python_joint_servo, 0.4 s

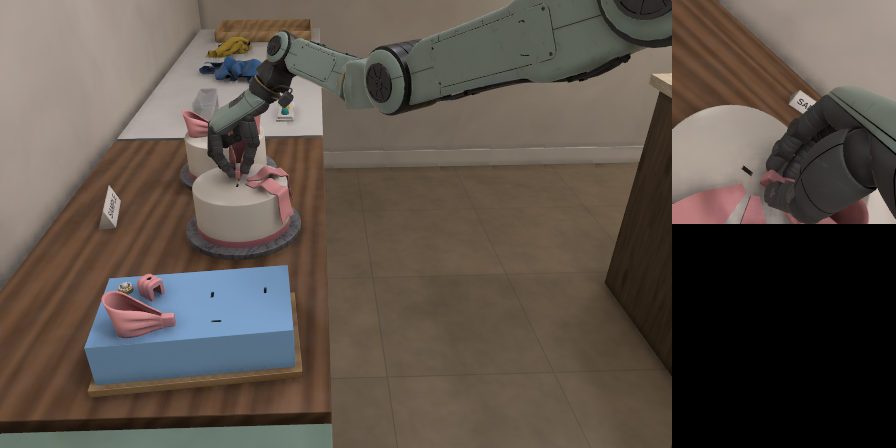R joints 20 58 33 32 -72 -66, 829 -152 1003, 2 -3 -100, 76 65 0, 9, tips 20 40 149, 31 68 150, 8 69 150, -13 51 67. Torso joints 735. Base. Camera 14 631 1523, 50 -70 -51, -82 -58 -1
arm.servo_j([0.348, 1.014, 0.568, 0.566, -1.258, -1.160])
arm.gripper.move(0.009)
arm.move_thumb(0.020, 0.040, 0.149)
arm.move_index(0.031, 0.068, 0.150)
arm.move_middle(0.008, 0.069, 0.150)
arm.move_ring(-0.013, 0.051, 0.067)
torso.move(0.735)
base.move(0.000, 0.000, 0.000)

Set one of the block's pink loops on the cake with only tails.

arm.servo_j([0.348, 1.016, 0.548, 0.570, -1.241, -1.171])
arm.gripper.move(0.000)
arm.move_thumb(0.020, 0.049, 0.146)
arm.move_index(0.030, 0.063, 0.148)
arm.move_middle(0.008, 0.064, 0.148)
arm.move_ring(-0.013, 0.051, 0.068)
